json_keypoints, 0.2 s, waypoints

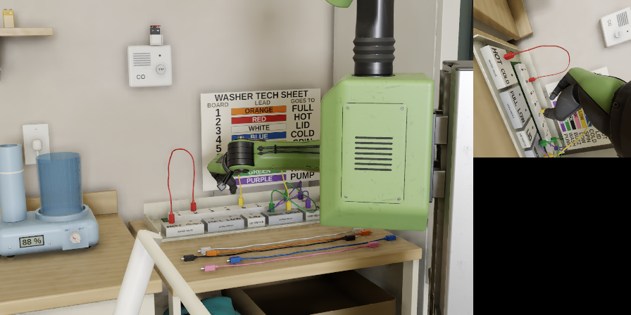R 443 -596 137, -8 -66 -75, 81 -48 33, 12, tips 15 27 125, 15 66 126, 6 43 74, -10 41 66. Base. Camera 30 1053 542, 22 -96 -19, -97 -23 -1
{"arm": {"points": [452.8, -516.5, 227.2, 430.3, -587.9, 132.1, 456.5, -603.2, 142.8], "thumb": [14.5, 27.4, 124.7], "index": [15.2, 65.7, 125.6], "middle": [6.4, 43.5, 74.2], "ring": [-10.0, 40.5, 66.1]}, "base": [0.0, 0.0, 0.000]}

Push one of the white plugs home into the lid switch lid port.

{"arm": {"points": [424.3, -482.5, 214.4, 429.8, -524.2, 100.9, 449.3, -545.5, 114.1], "thumb": [14.7, 27.4, 124.7], "index": [14.6, 66.4, 125.6], "middle": [6.3, 43.6, 74.4], "ring": [-9.9, 40.5, 66.2]}}
